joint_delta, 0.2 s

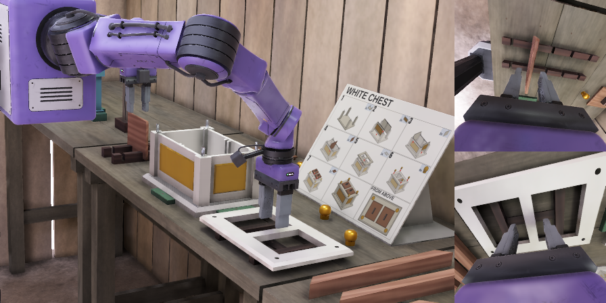R joints 110 65 42 107 -71 -69 55, 454 -348 881, 0 0 -100, -3 100 0, 52. L joints 99 83 71 114 -64 -96 -27, 433 383 969, 0 0 -100, 100 3 0, 36. Torso joints 820. Base. Camera -353 -1617 1417, 46 85 -26, 88 -47 5

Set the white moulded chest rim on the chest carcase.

L477488482487463550481500 B500500500
